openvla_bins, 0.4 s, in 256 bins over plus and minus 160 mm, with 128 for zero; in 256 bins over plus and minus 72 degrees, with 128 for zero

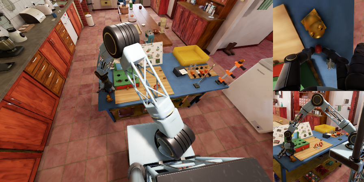R -291 7 1005, 1 57 82, -99 -11 9, 22, tips 0 -24 176, 30 122 160, 0 21 179, -30 123 159. Base. Camera 861, 0 -57 -82

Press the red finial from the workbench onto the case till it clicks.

128 125 124 128 128 128 6 128 141 122 128 118 137 128 108 118 128 118 136 128 128 128
